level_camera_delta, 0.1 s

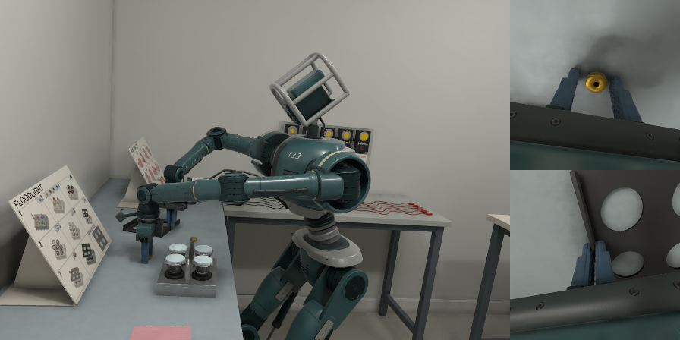R -276 557 1516, 0 100 -1, -98 0 21, 4. L -296 561 1229, 0 100 1, -1 -1 100, 42. Base. Camera 574, 2 20 98, 100 -9 0

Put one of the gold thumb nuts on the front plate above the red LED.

R500500500500500500496 L500500500500500500477 B500500500
